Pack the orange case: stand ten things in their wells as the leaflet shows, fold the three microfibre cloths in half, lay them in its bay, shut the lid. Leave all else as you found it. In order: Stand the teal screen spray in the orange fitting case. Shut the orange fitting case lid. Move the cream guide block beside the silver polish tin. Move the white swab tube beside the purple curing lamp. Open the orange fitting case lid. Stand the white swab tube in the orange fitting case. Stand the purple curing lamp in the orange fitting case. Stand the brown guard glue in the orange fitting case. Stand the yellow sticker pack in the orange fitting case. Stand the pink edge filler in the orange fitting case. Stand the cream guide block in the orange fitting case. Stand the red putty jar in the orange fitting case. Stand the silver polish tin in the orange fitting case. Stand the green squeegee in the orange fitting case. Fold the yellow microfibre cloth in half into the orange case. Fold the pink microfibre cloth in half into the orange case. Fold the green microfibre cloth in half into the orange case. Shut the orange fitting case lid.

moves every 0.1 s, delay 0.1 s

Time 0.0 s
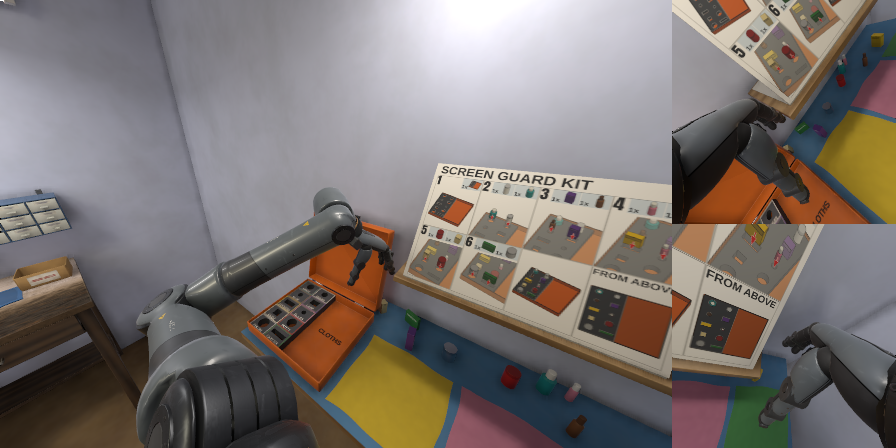C525 R629570296500600501588499547096t517487622i529606624m506607625r482607621e577499201 L523590368500600499412500453096t517513622i529394623m506393625r482393621e427582326 E562524

hold
E490503
E465509
E432518
E401525
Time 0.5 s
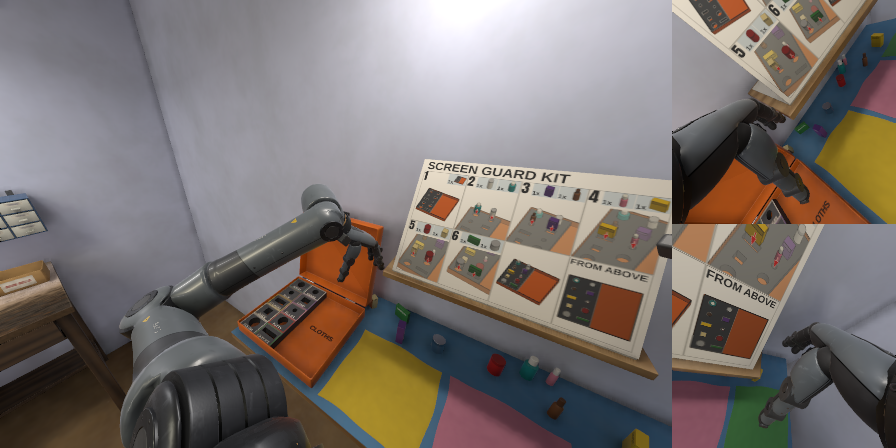C526 R619570311500600501582499557096t517487622i529606624m506607625r482607621e580498210 L506589370500600499418500443096t517513622i529394623m506393625r482393621e415581317 E555526

E383530
E382530
E400526
E433518
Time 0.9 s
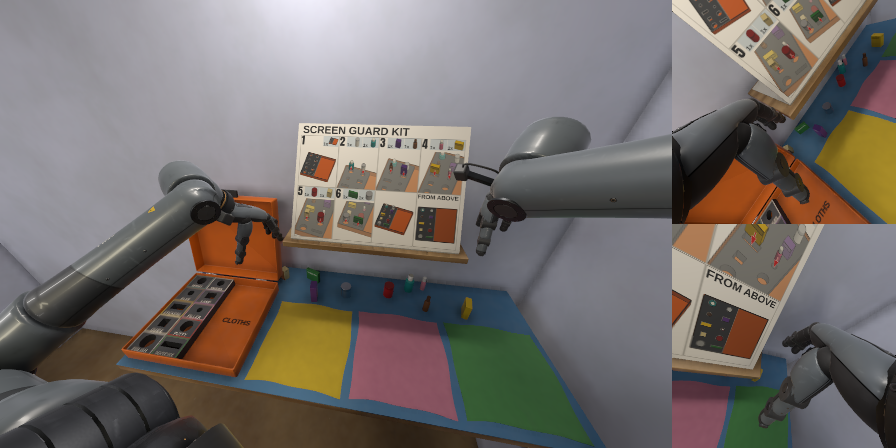C534 R565567358500600501545499589096t517487622i529606624m506607625r482607621e578495250 L438587356500600499455500411096t517513622i529394623m506393625r482393621e383578266 E527533

hold
hold
hold
hold
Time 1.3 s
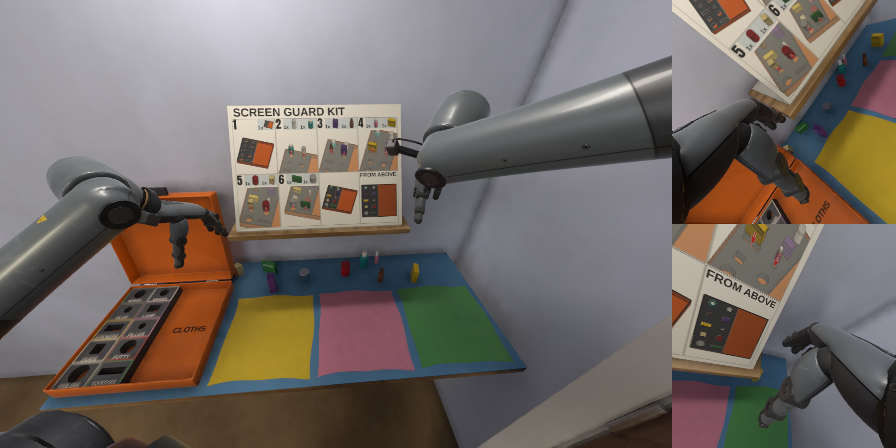C536 R549566365500600501534499594096t517487622i529606624m506607625r482607621e575495260 L423586348500600499466500406096t517513622i529394623m506393625r482393621e379578252 E520535

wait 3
E510500
E534500
E566500
E599500
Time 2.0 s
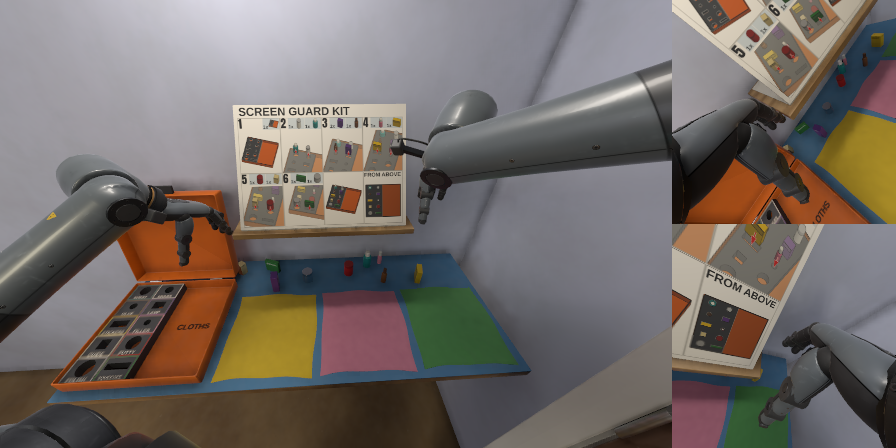C536 R560566361500600501541499591096t517487622i529606624m506607625r482607621e577495254 L432586353500600499459500409096t517513622i529394623m506393625r482393621e382578261 E525535

E625500
E641500
E643500
E633500
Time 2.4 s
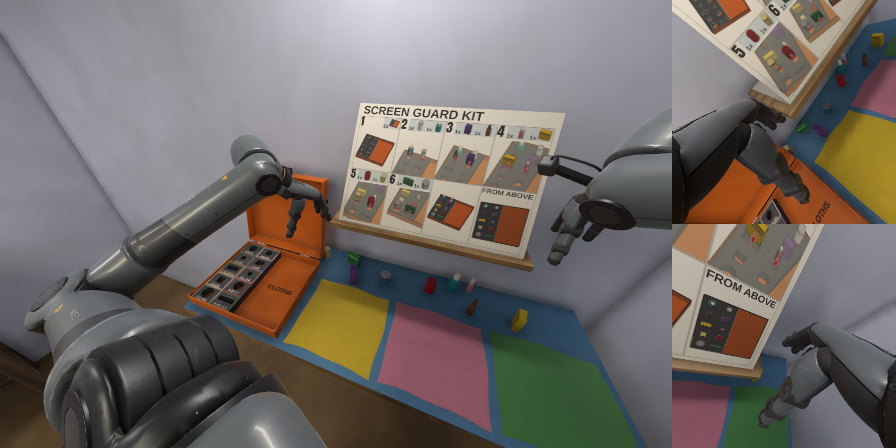C536 R619566312500600501582499557096t517487622i529606624m506607625r482607621e580495211 L505586371500600499418500443096t517513622i529394623m506393625r482393621e415578317 E555535

E611500
E579500
hold
hold
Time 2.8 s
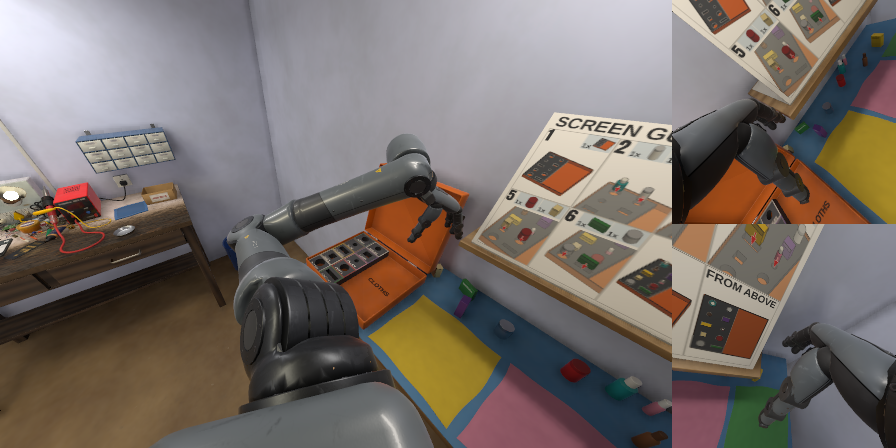C536 R644566251500600501599499515096t517487622i529606624m506607625r482607621e564495178 L569586354500600500401500485096t517513622i529394623m506393625r482393621e464578346 E582535

hold
hold
hold
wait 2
E497500
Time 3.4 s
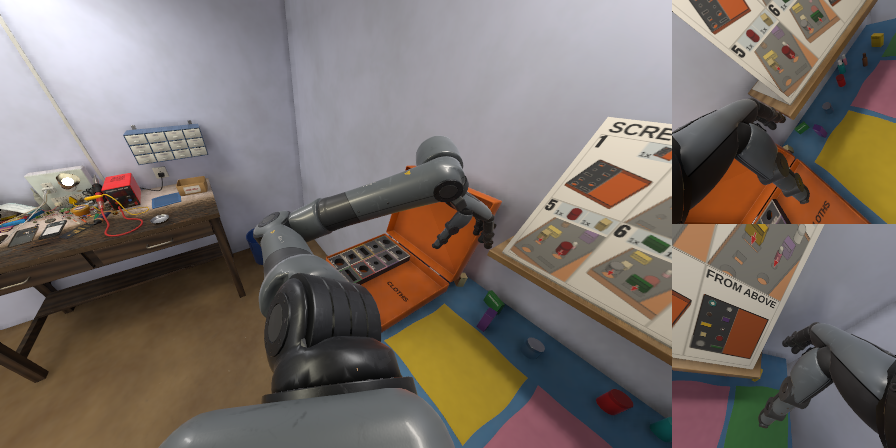C536 R645566245501600501599499511096t517487622i529606624m506607625r482607621e562495175 L574586351500600500401500489096t517513622i529394623m506393625r482393621e469578347 E584535

E485501
E465502
E440504
E415506
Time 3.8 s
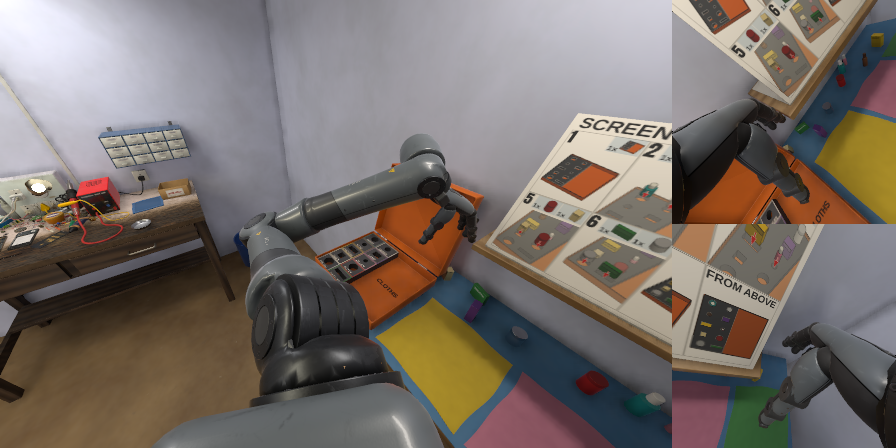C536 R642566263500600501597499523096t517487622i529606624m506607625r482607621e568494183 L558586359500600500403500477096t517513622i529394623m506393625r482393621e454578343 E577535

E391508
E370510
E352511
E337512
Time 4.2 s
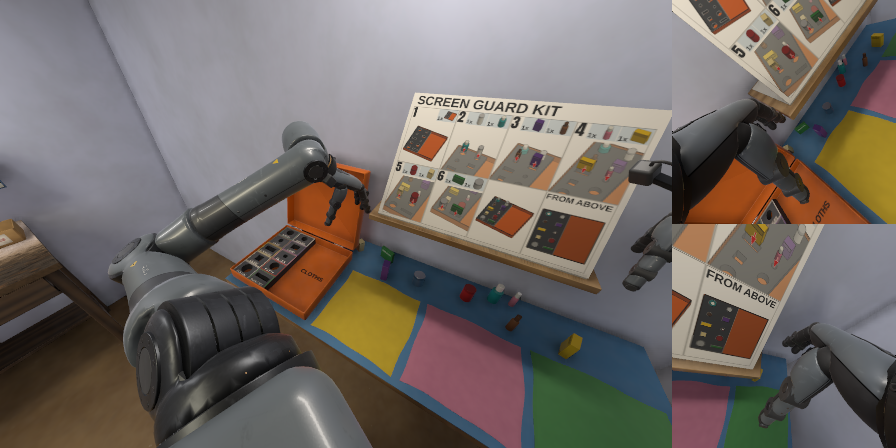C538 R605565329500600501572499569096t517487622i529606624m506607625r482607621e581494223 L484585370500600499428500431096t517513622i529394623m506393625r482393621e403577304 E547538

E328512
E324512
E324512
E328512
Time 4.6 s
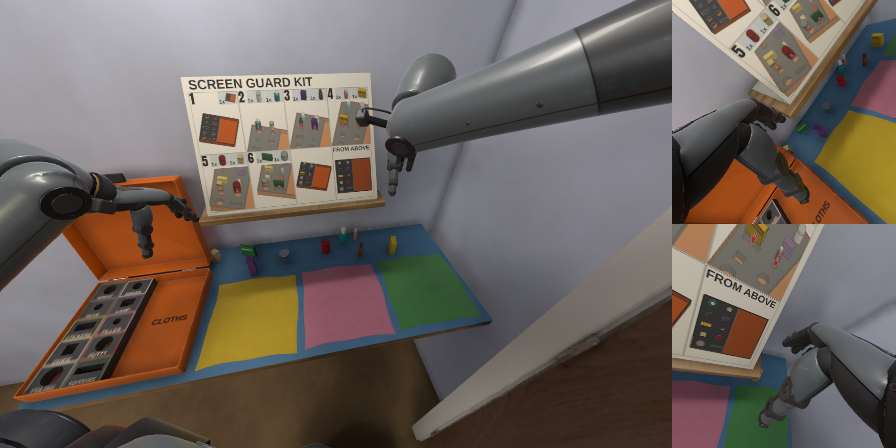C541 R507564374499600501505499600096t517487622i529606624m506607625r482607621e562492281 L391584320500600500495500400096t517513622i529394623m506393625r482393621e378575216 E503541

E337512
E350511
E368510
E389508
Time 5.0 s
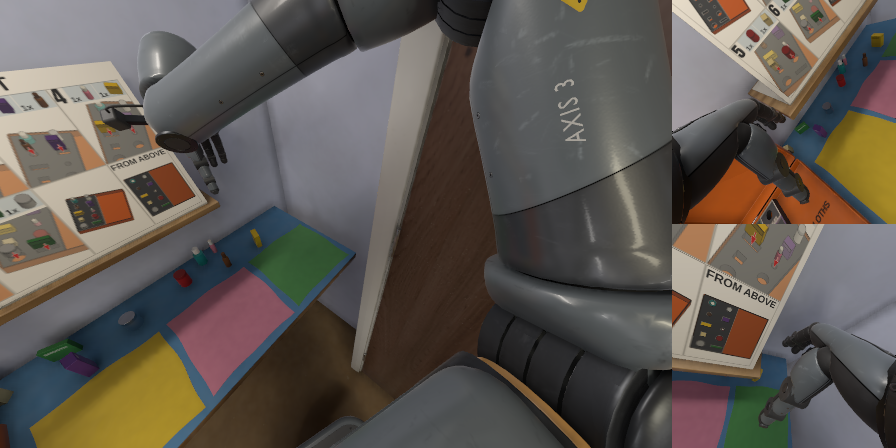C544 R422563351499600500447499585096t517487622i529606624m506607625r482607621e521491307 L358583241501600500553500415096t517513622i529394623m506393625r482393621e407575148 E468543

E413506
E440504
E466503
hold
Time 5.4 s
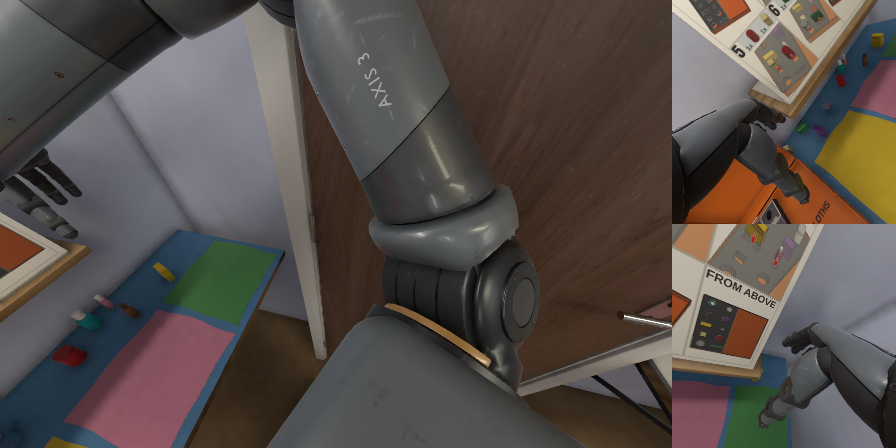C545 R382562313499600500419499559096t517487622i529606624m506607625r482607621e491491309 L364582187501600500581500441096t517513622i529394623m506393625r482393621e444574119 E446545

hold
hold
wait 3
E502500
E515499
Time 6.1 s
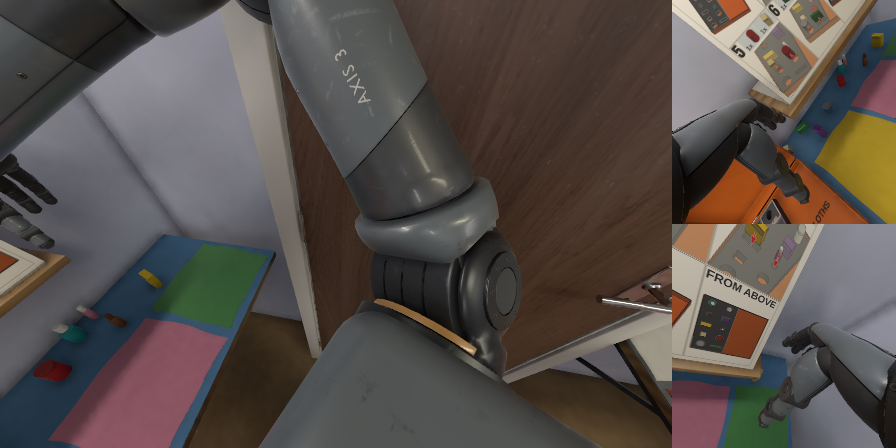C546 R381562311499600500418499557096t517487622i529606624m506607625r482607621e489491309 L365582184501600500582500443096t517513622i529394623m506393625r482393621e446574118 E445545

E539498
E570497
E600497
E626496
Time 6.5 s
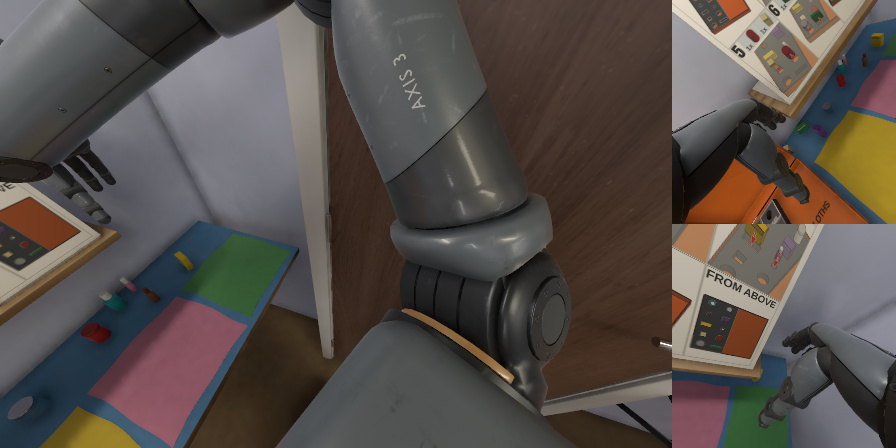C545 R405562338499600500435499576096t517487622i529606624m506607625r482607621e509491310 L358582219501600500565500424096t517513622i529394623m506393625r482393621e420574135 E459544

E645495
E657495
E660495
E655495
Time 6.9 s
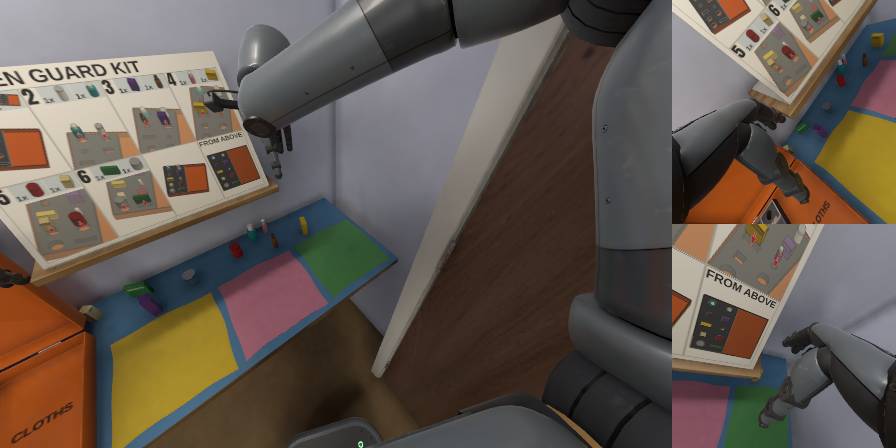C544 R491563374499600501494499600096t517487622i529606624m506607625r482607621e556491288 L381583308500600500506500400096t517513622i529394623m506393625r482393621e380575203 E497543

E641495
E620496
E592497
E559498
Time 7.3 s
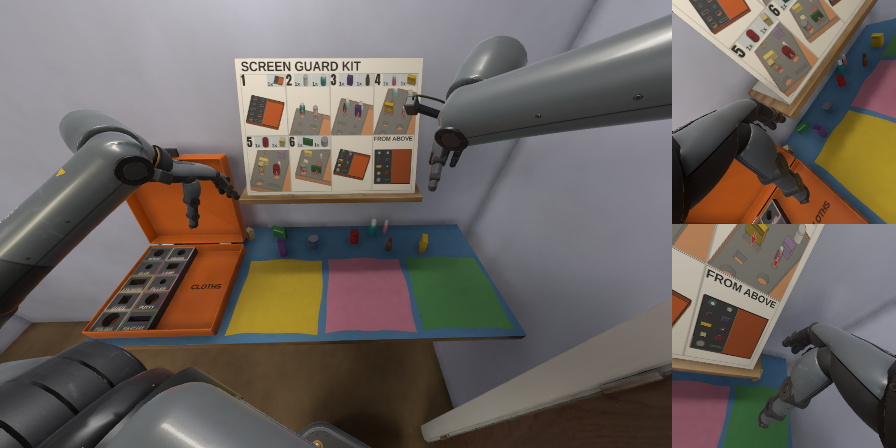C543 R569563357500600501548499588096t517487622i529606624m506607625r482607621e579492249 L441583359500600499452500412096t517513622i529394623m506393625r482393621e385575271 E529542

hold
hold
hold
hold
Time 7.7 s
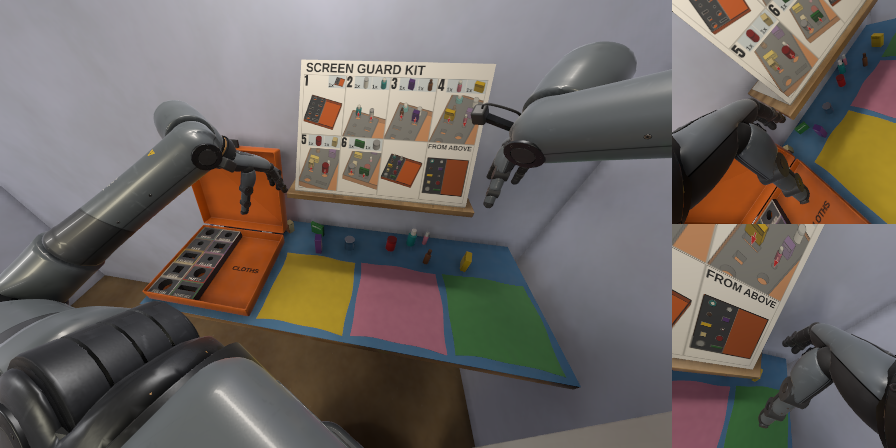C543 R582563349500600501557499582096t517487622i529606624m506607625r482607621e581492241 L456583364500600499443500418096t517513622i529394623m506393625r482393621e390575283 E535542

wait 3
Lm500502500
Lm500519499r501511502
Lm500544486r504542495
Li500501500m500556464r505563468
Lm500543457r504553450
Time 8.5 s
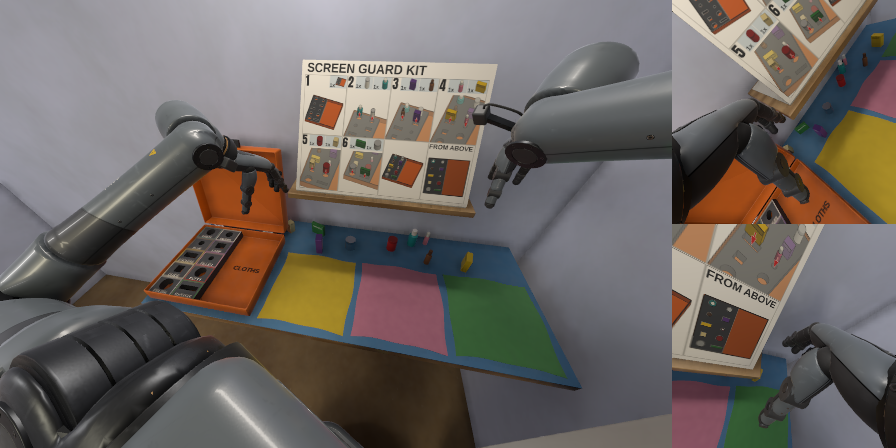C543 R583563349500600501557499582096t517487622i529606624m506607625r482607621e581492240 L456583364500600499443500418086t517513622i529394624m506425618r484420621e390575283 E535542

Lm500520468r501526455
hold
Lm500502493r500501493
Li500501501m500500495r500499495
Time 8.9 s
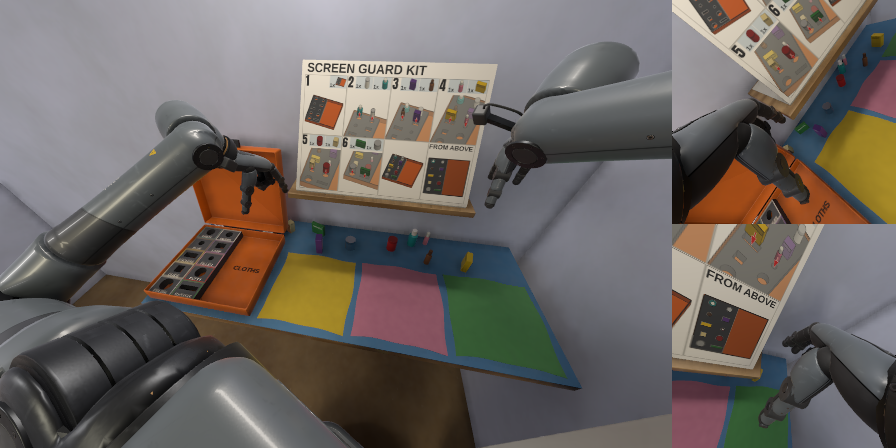C543 R583563349500600501557499582096t517487622i529606624m506607625r482607621e581492241 L456583364500600499443500418071t517513622i529395624m506456580r487460572e390575283 E535542

L502503499501501501500t500494502i499511502r500499496
L505507499502503502500t500489502i498517502
L508511498503505503500t500488501i499514500
L511515497504507504500t500488500i499510499
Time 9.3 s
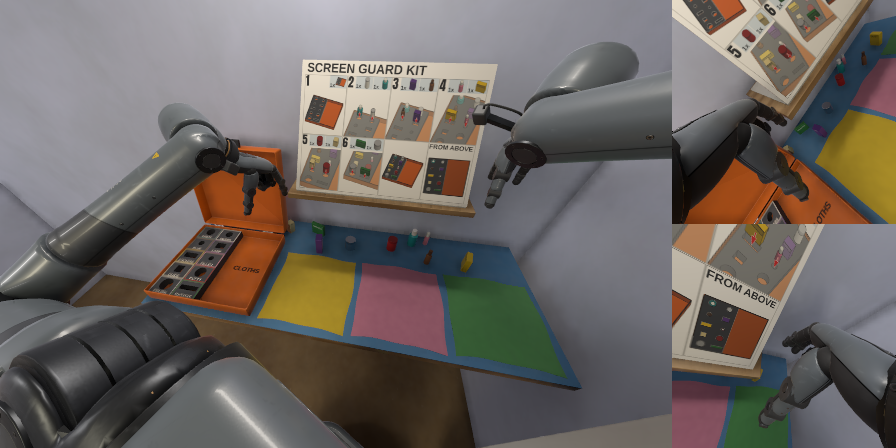C542 R583563349500600501557499582096t517487622i529606624m506607625r482607621e581492241 L457585364498600502441500420057t517505624i528408626m506456575r487460567e390575283 E535542

L514518497505509504500t500490500i499509500
L520522494505511505500t500488500i499510500
R505501499 L528524493505513507500t500487500
L528522497506512508500t500489500i500505500
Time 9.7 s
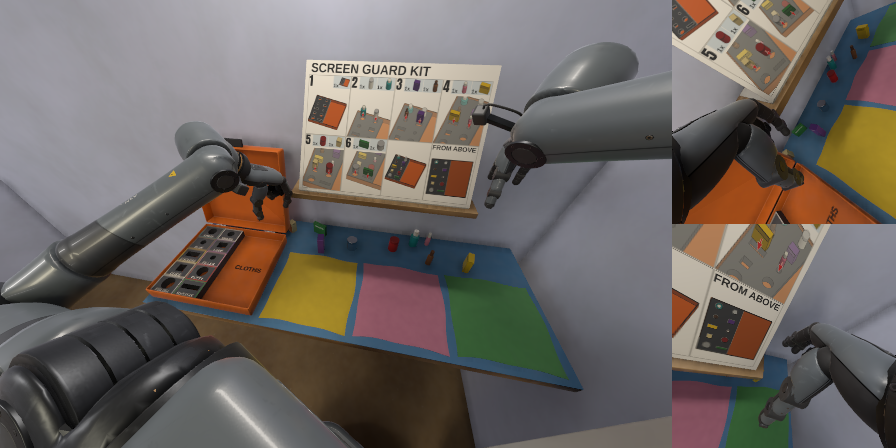C542 R583563349500600501557499582096t517487622i529606624m506607625r482607621e582492241 L463593363493599510431502428036t517492624i526423625m506456575r487460567e391576282 E535542

L526521496506512506500t500491500
L523520499505511507500t500501500i500505499
L531524497503513508500t501490499i499514497m500499500r500498500
R509504503 L535521500504513510500t501480495i498522493m500500497r500498499
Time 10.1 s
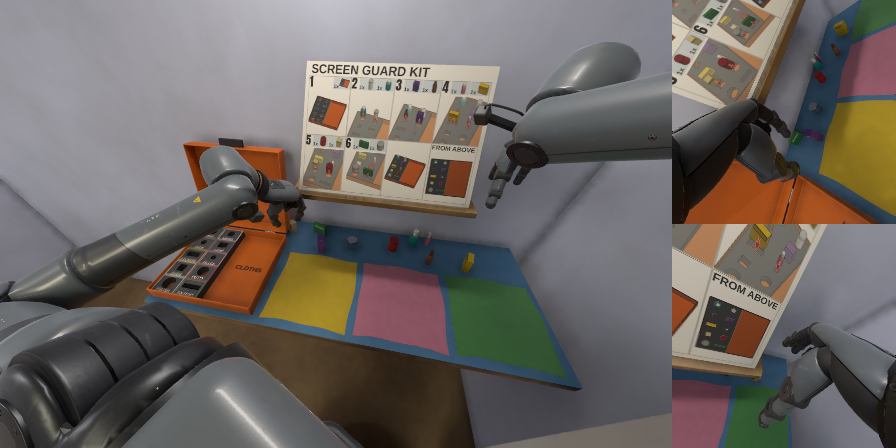C542 R583562349501600501557499582096t517487622i529606624m506607625r482607621e584492241 L472601362489597522420505440024t517484624i526429625m506456575r487461565e392574285 E535542

R509504502 L532516501506511508500t501476494i498521493r500500497e501474520
R501501502 L526515501507510506500t499504501i501488503m500500502r500499504e500453522
R495500503 L523515499507510504500m500500503e503455522
R495500503 L524515496506510503500r500498506
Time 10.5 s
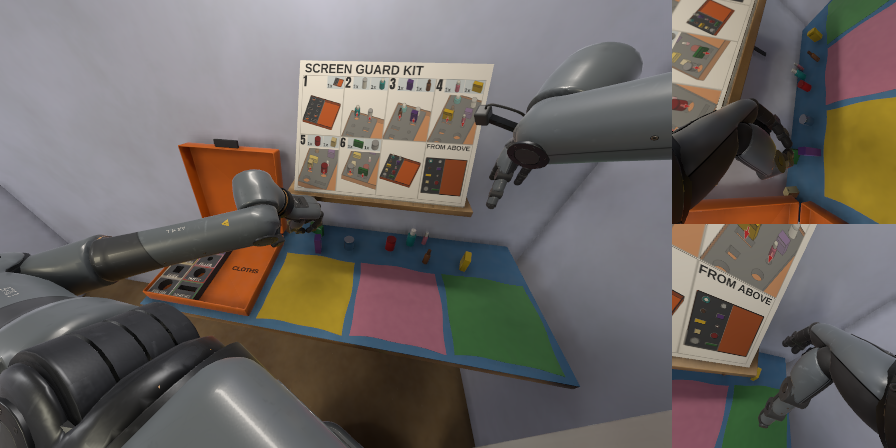C542 R583563349500600501557499582096t517487622i529606624m506607625r482607621e581492240 L482608361484592535412502453004t517469622i525440623m506457573r487460564e390560291 E535542

R498500501 L528513495507510503500r500500502
L532512496508510503500i500499500
L532511496508510502500
L528511497508509501500r500500499e515501523
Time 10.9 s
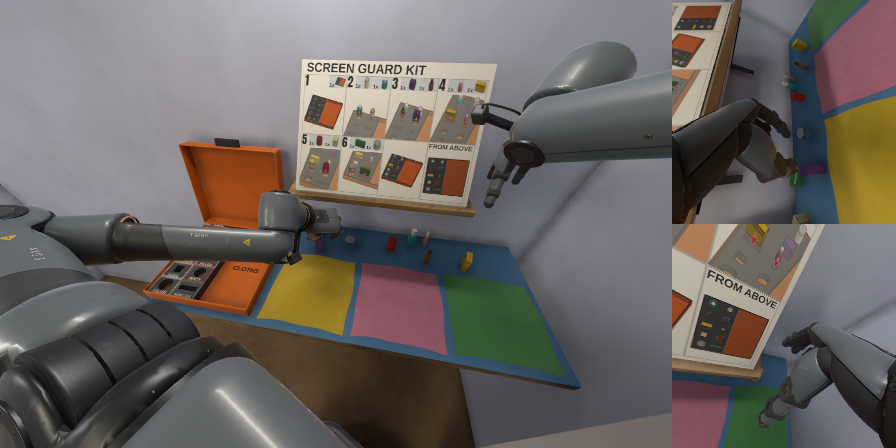C542 R582563349500600501557499582096t517487622i529606624m506607625r482607621e581492241 L493613359485588546406502465021t517479624i526428625m506456575r487460568e394554300 E535542

L527510498507508501500e513529519
R500499500 L531510498507509502500e514545517
R501499499 L535512497508510502500e519545517
R502500499 L536512496509510502500e523542515
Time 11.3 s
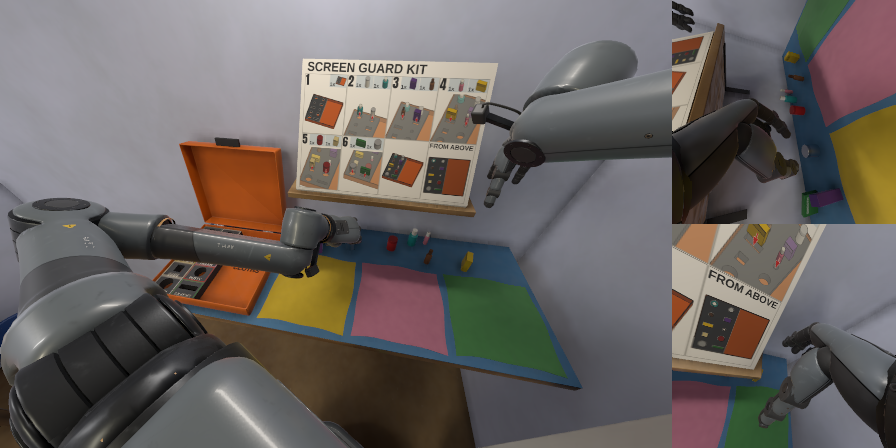C543 R582563349500600501557499582096t517487622i529606623m506607625r482607621e581492241 L508618359490580559402502480021t516480624i526428625m506456575r487460567e404567311 E535542

L534511497508510503500e521538511
L533510498508510502500e523532510
L533510499508510501500
L532510501508509500500
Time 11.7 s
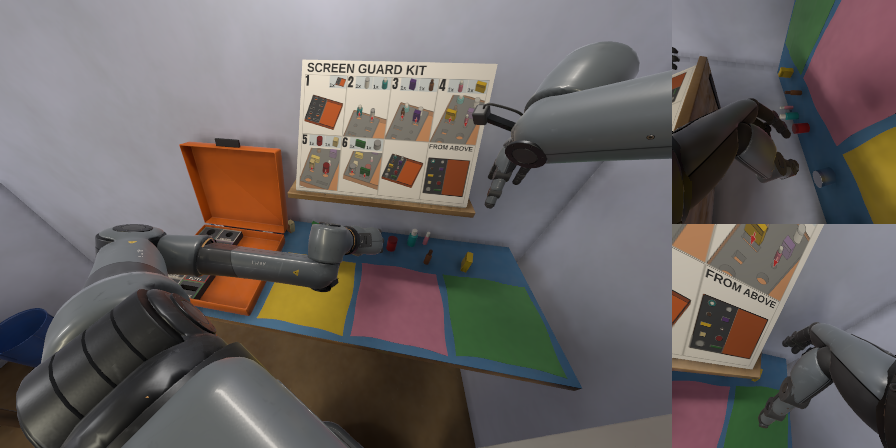C542 R582563349500600501557499582096t517487622i529606623m506607625r482607621e581492240 L523622358497572570400500495021t516480624i526428625m506456575r487460567e413582316 E535542

L532510504507508499500
L533510507507507499500
L533509509508507499500
L533509511508508499500
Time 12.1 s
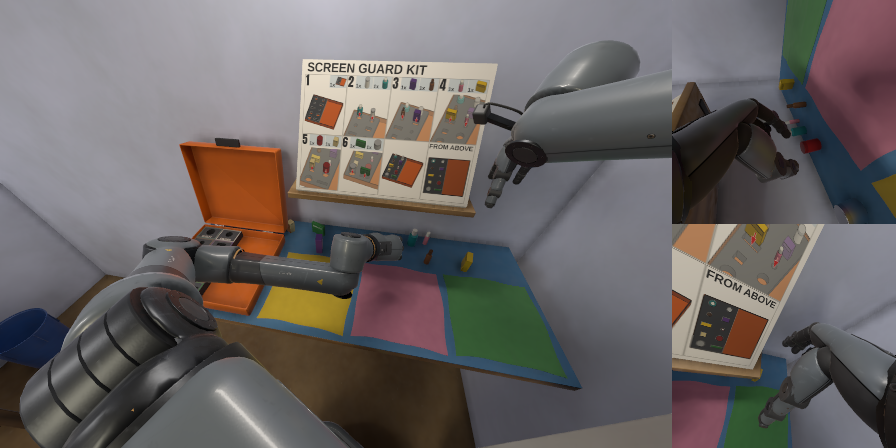C542 R582563349500600501557499582096t517487622i529606623m506607625r482607621e581492240 L538626361506563578400500507021t517480624i526428625m506456575r487460567e425592319 E535542

L534509513507508499500
L534508515507508498500
L533507515507508498500
L529506514506506499500
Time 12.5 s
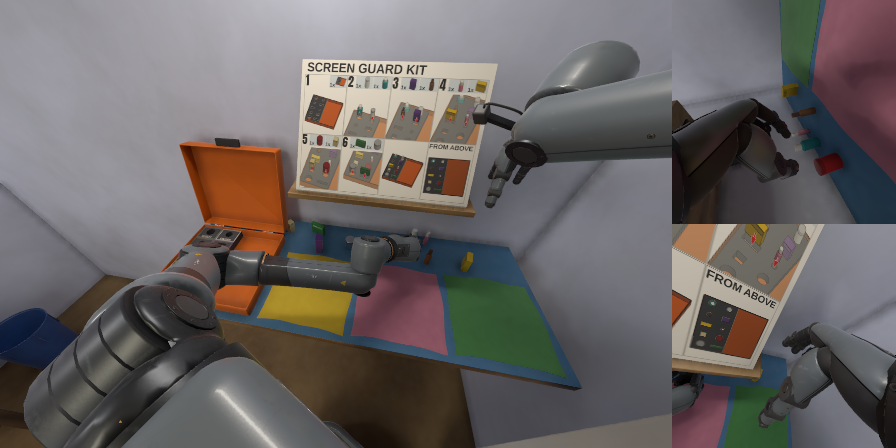C543 R582563349500600501557499582096t517487622i529606624m506607625r482607621e581492240 L552630367515555582402501518021t517480624i526428625m506456575r487460567e433596321 E535542

L523505512505505499500
L516503509503504499500
L510501505502503500500
L504501502
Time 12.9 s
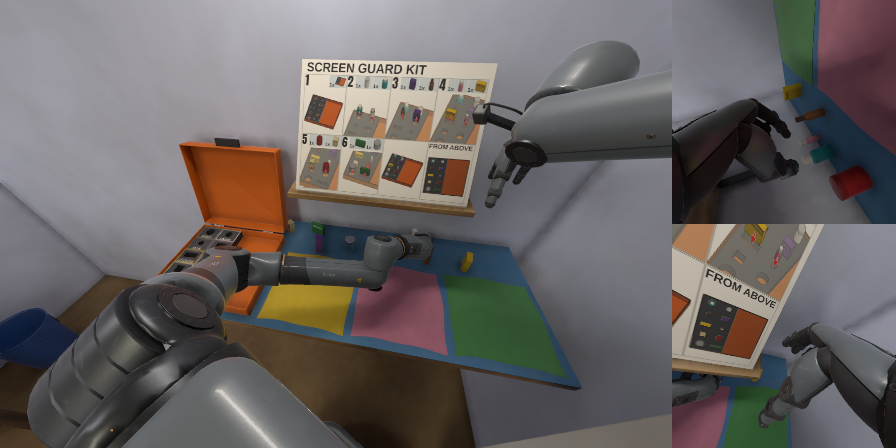C543 R582563349500600501557499582096t517487622i529606623m506607625r482607621e581492240 L562632372522548585403500525021t517480624i526428625m506456575r487460567e442599322 E535542

hold
hold
hold
hold
L502501504500499498500
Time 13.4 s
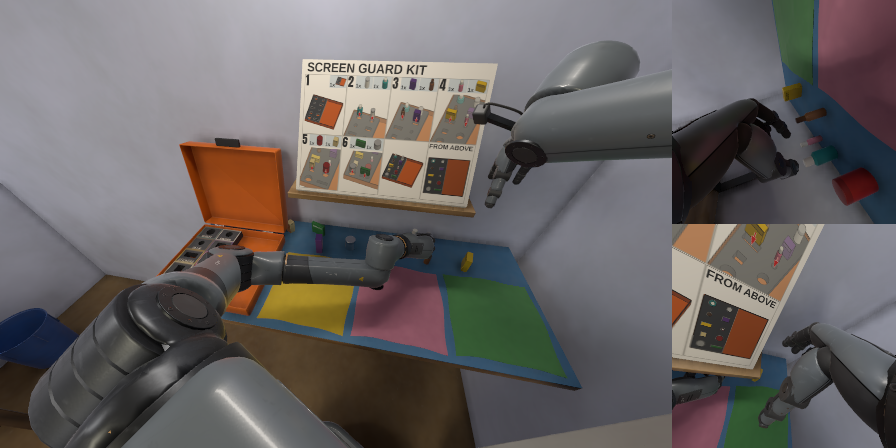C543 R582563349500600501557499582096t517487622i529606623m506607625r482607621e581492240 L564632373523547585404500527021t517480624i526428625m506456575r487460567e443599322 E535542

L504503507499497496500
L505506511498496495500
L506508513497496495500
L506508515497495494500
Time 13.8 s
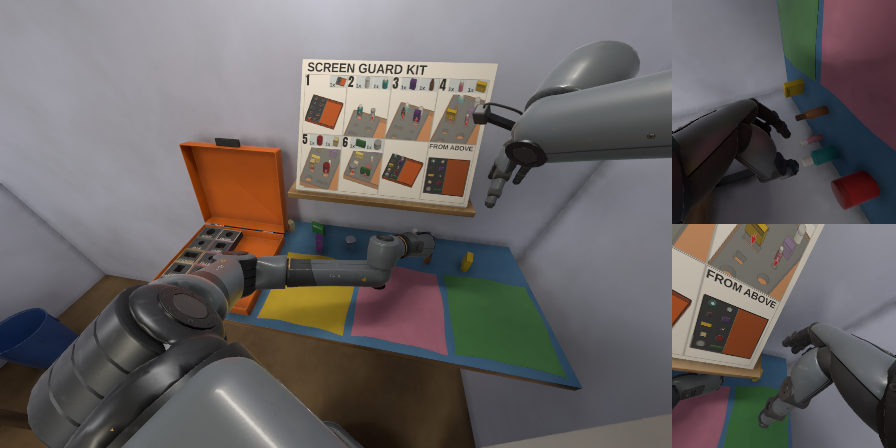C542 R582563349500600501557499582096t517487622i529606623m506607625r482607621e581492240 L565633376522548585403505523021t517480624i526428625m506456575r487460567e446602320 E535542

L507508517497494492500
L506509518497494492500
L505509518497495493500
L505508518
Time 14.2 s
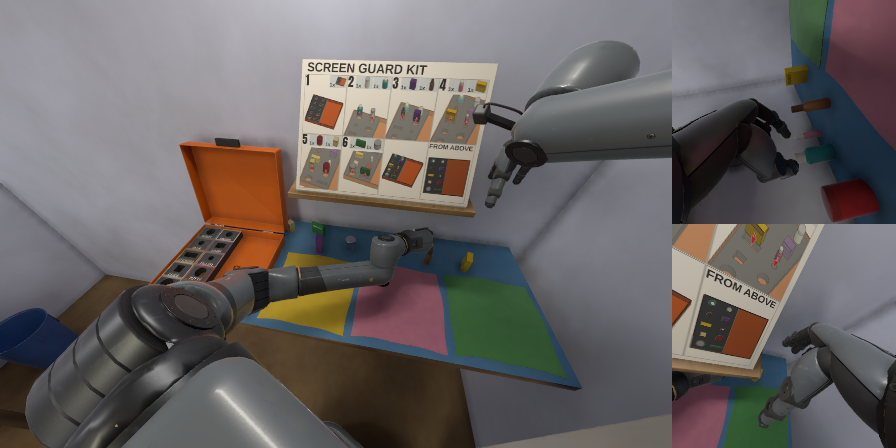C542 R582563349500600501557499582096t517487622i529606624m506607625r482607621e581492240 L568637384520550584402517513021t517480624i526428625m506456575r487460567e455611313 E535542

L505507517500499499500
L504505516
L503505513
L502503510
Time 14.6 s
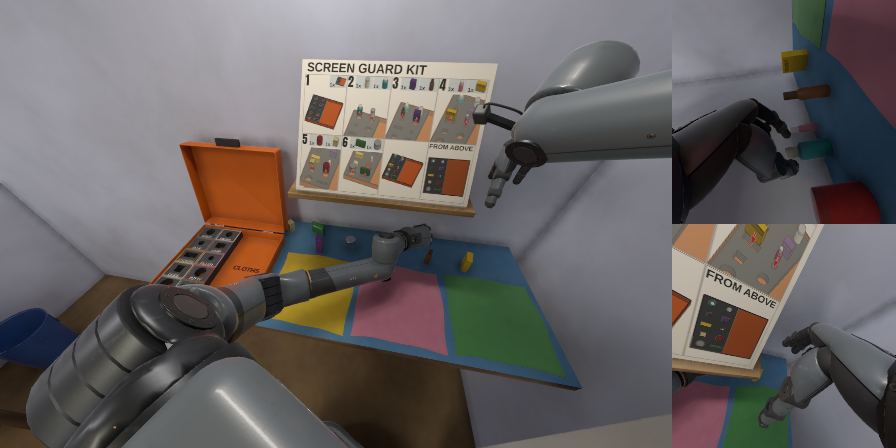C543 R582563349500600501557499582096t517487622i529606623m506607625r482607621e581492240 L570640391520550584403520512021t517480624i526428625m506456575r487460567e461611313 E535542

L502502506
L501501503
hold
hold
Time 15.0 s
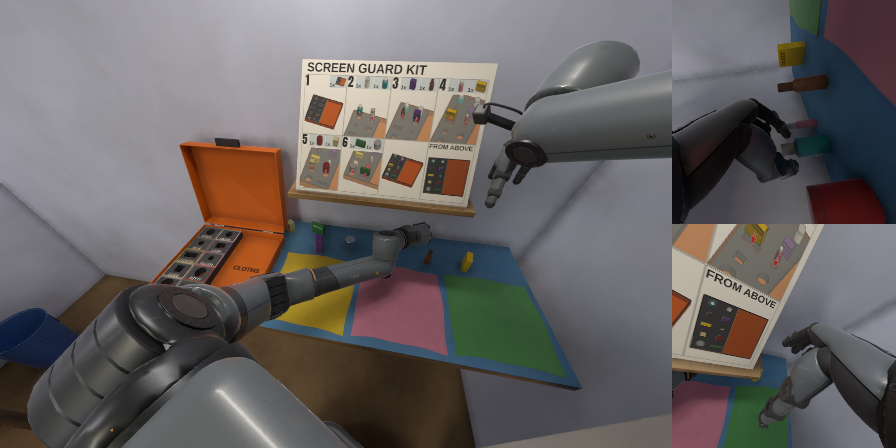C543 R582563349500600501557499582096t517487622i529606623m506607625r482607621e581492240 L571641394520550584403520512021t517480624i526428625m506456575r487460567e462611313 E535542

hold
L500499500t500494500i499506500
L500498500
Lt500494500i499506500
Lt500495500i499506500
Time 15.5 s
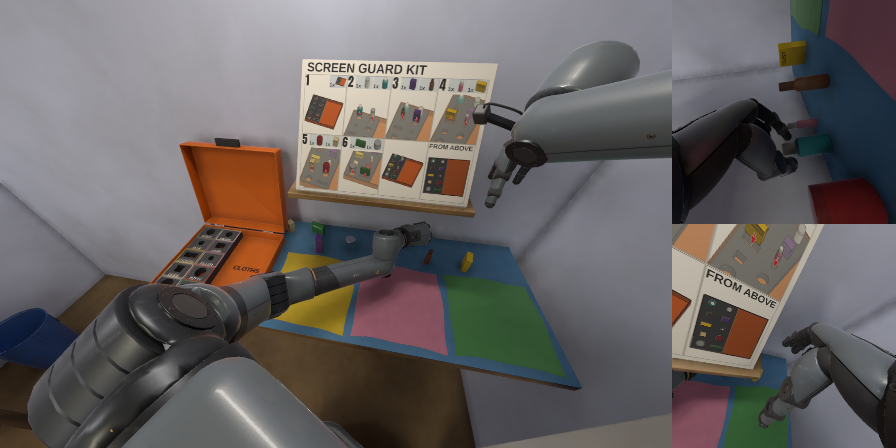C543 R582563349500600501557499582096t517487622i529606623m506607625r482607621e581492240 L571641394520550584403520512014t517475624i525433625m506456575r487460567e462611313 E535542

Lt500496500i499506500
Lt500496500i499506500
Lt500495500i499506500
Lt500495500
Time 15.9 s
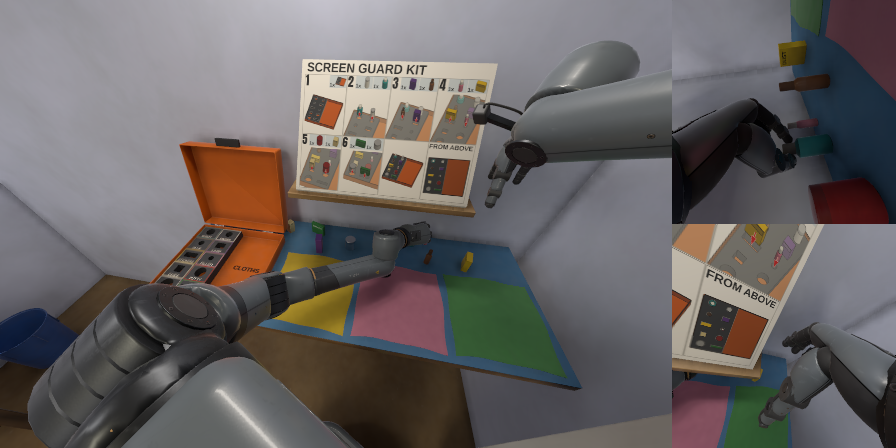C543 R582563349500600501557499582096t517487622i529606623m506607625r482607621e581492240 L571641394520550584403520512006t517471624i525440626m506456575r487460567e462610314 E535542

Lt501497499i500504498
Lt501493498i499508497m500500498r500500498
Lt502489496i499512495m500500497r500500497
Li499511496
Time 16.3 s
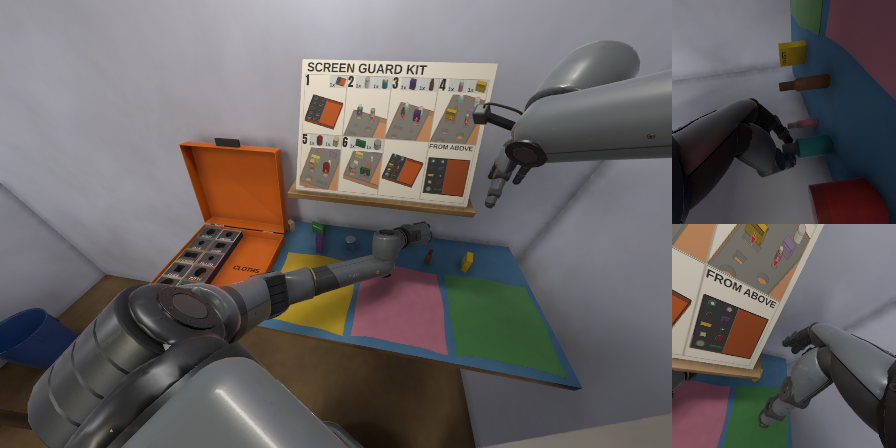C543 R582563349500600501557499582096t517487622i529606623m506607625r482607621e581492240 L571641394520550584403520512004t516470624i525441625m506456573r487460565e462610314 E535542

Lt502488497i499511496m500500497r500500497
Lm500500497r500500497
Li499511496m500500497
Lm500500497r500500497
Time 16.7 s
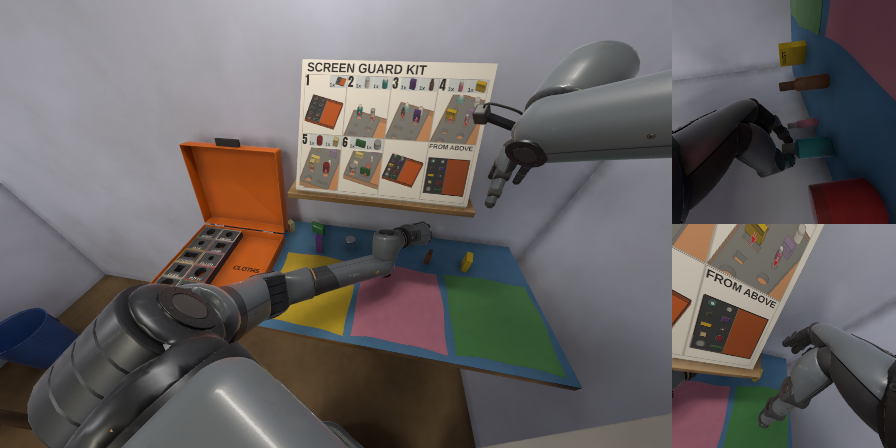C542 R582563349500600501557499582096t517487622i529606623m506607625r482607621e581492240 L571641394520550584403520512004t516469624i525441625m506456570r487460562e462610314 E535542

L499499499
L499496495t503489497m500500497r500500497
L498493489
L497493481m500500497r500499498
